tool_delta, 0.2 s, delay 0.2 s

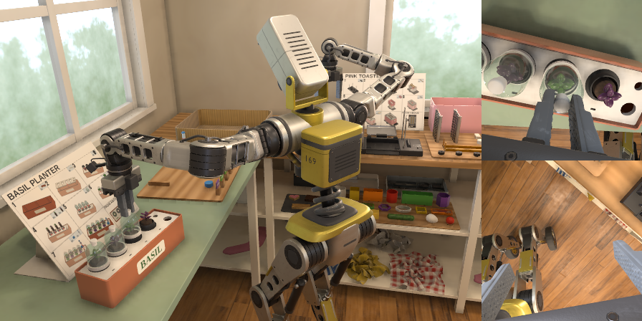R 336 466 1723, 0 100 0, 81 0 58, 110. L -356 586 1068, 0 100 0, 42 0 91, 17. Base. Camera 1583, -2 39 92, 100 6 0

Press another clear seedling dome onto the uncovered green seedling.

L500500504500500500499
